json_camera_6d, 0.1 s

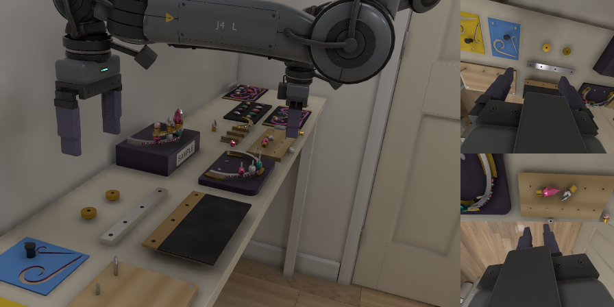R 152 -57 1088, -8 92 38, 14 -37 92, 26. L -215 -28 691, -8 92 39, 33 -34 88, 94. Base. Camera 1247, 8 -92 -38
{"right": {"position": [0.152, -0.057, 1.088], "rotation": [-0.988, -0.121, 0.097, 0.136, -0.368, 0.920], "gripper": 0.026}, "left": {"position": [-0.215, -0.028, 0.691], "rotation": [-0.942, -0.192, 0.274, 0.326, -0.342, 0.881], "gripper": 0.094}, "base": [0.000, 0.000, 0.000]}

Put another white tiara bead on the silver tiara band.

{"right": {"position": [0.165, -0.043, 1.119], "rotation": [-0.956, -0.176, 0.236, 0.284, -0.346, 0.894], "gripper": 0.026}, "left": {"position": [-0.215, -0.028, 0.690], "rotation": [-0.942, -0.193, 0.274, 0.326, -0.341, 0.882], "gripper": 0.094}, "base": [0.000, 0.000, 0.000]}
